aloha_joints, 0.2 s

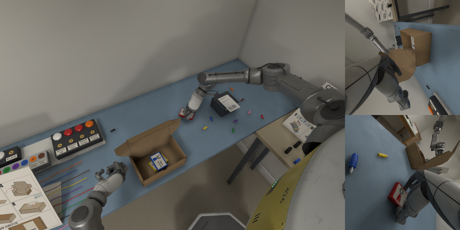R joints 43 55 -62 69 124 -54 -123, 632 -343 10, 37 16 -91, -34 94 3, 32, tips 14 17 127, 16 83 126, 7 47 76, -11 44 68. L joints 23 58 -55 97 -25 17 -1, 620 185 161, 86 -32 -39, 35 94 0, 30, tips 14 -19 122, 17 -82 124, 6 -47 81, -11 -43 71. Torso joints 893. Base. Camera 224 261 927, 40 -46 -79, -74 -67 2
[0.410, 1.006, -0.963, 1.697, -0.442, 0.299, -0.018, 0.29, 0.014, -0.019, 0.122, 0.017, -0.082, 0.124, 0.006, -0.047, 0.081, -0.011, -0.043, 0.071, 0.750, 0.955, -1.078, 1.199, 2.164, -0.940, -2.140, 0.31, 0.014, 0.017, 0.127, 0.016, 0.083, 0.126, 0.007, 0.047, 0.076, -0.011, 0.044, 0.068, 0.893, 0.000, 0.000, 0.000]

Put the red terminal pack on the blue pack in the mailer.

[0.410, 1.007, -0.963, 1.698, -0.442, 0.299, -0.017, 0.29, 0.015, -0.019, 0.122, 0.017, -0.082, 0.124, 0.006, -0.047, 0.081, -0.011, -0.043, 0.070, 0.767, 0.973, -1.102, 1.220, 2.183, -0.930, -2.133, 0.17, 0.014, 0.025, 0.125, 0.017, 0.076, 0.124, 0.007, 0.047, 0.074, -0.011, 0.044, 0.066, 0.893, 0.000, 0.000, 0.000]
